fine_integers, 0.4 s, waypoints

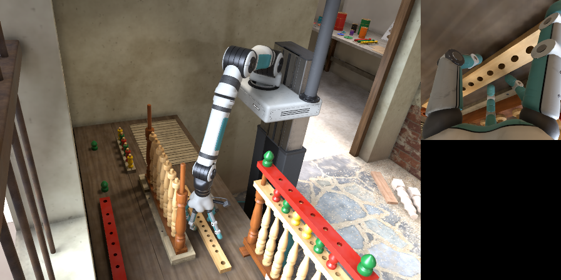R 486 353 18, 0 0 -100, 100 1 0, 62, tips 0 -39 146, 111 -36 131, 23 32 147, -23 32 146, -113 -37 129. Base. Camera 890 1251 1004, -36 -77 -52, -92 38 7
48557,35291,1788,22041,22340,15,6231,0,-3927,14649,11109,-3625,13080,2278,3160,14681,-2306,3175,14643,-11276,-3671,12888,0,0,0

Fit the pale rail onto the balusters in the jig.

48556,35268,1058,22045,22336,44,6166,0,-3874,14647,11293,-3687,12891,2233,3063,14678,-2304,3137,14637,-11284,-3667,12880,1,-1,0
